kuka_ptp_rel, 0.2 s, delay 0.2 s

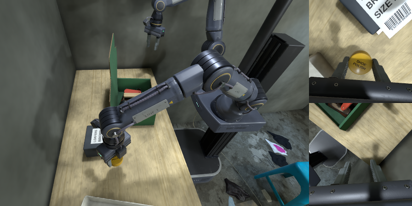R joints 0 11 -3 104 -17 62 -46, 423 -267 1082, 6 8 -99, 77 -64 0, 45. L joints 6 55 -18 57 -5 63 -61, 615 358 927, 2 1 -100, -74 -67 -2, 52. Torso joints 567. Base. Camera 565 638 1515, -16 -69 -71, -99 12 11

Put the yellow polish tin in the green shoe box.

R: PTP_REL {A1 -0.02, A2 -0.01, A3 0.01, A4 -0.05, A5 0.00, A6 0.06, A7 0.01}
L: PTP_REL {A1 -5.76, A2 -3.96, A3 -0.98, A4 7.00, A5 -0.93, A6 -1.18, A7 -1.76}
L: GRIP(42.1)
